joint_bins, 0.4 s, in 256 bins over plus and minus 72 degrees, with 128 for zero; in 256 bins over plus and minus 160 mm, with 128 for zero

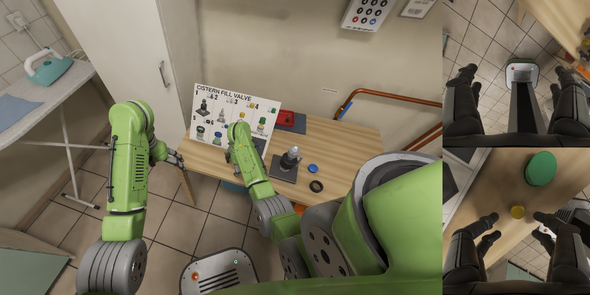R joints 2 -3 37 63 140 118 -50, 501 -211 45, 0 0 -100, -99 -15 0, 57, tips 19 -37 147, 18 37 147, -18 37 147, -18 -37 147. L joints -16 -26 94 49 108 162 -146, 450 90 266, 0 0 -100, 0 -100 0, 126, tips 18 74 147, 18 -74 147, -18 -74 147, -18 74 147. Torso joints 753. Base. Camera 102 -21 838, 54 -16 -82, -29 -96 0

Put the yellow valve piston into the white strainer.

128 129 123 127 132 121 132 42 128 141 128 128 116 128 128 116 128 128 140 128 128 128 128 128 128 128 128 255 128 128 128 128 128 128 128 128 128 128 128 128 128 128 128 128
